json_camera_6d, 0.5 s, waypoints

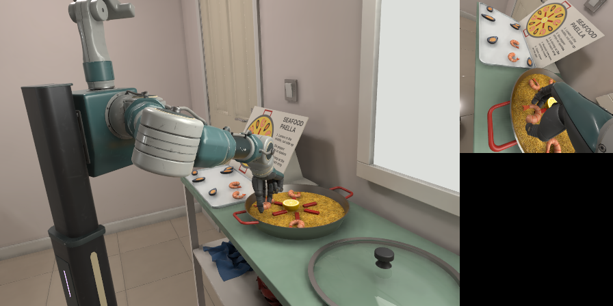R 98 146 944, 7 96 28, 35 -28 89, 40, tips 15 17 124, 24 71 126, 6 72 125, -10 41 60, -21 41 54. Base. Camera 475, -7 -96 -27
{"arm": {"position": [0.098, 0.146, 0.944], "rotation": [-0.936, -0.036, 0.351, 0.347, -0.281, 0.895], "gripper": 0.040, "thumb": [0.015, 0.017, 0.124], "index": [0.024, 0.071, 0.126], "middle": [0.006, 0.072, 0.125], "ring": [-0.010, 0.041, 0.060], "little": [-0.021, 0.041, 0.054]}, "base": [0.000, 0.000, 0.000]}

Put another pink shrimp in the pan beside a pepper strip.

{"arm": {"position": [0.100, 0.148, 0.942], "rotation": [-0.923, -0.046, 0.382, 0.379, -0.281, 0.882], "gripper": 0.025, "thumb": [0.015, 0.024, 0.123], "index": [0.023, 0.068, 0.124], "middle": [0.006, 0.070, 0.124], "ring": [-0.010, 0.041, 0.059], "little": [-0.021, 0.041, 0.053]}, "base": [0.000, 0.000, 0.000]}
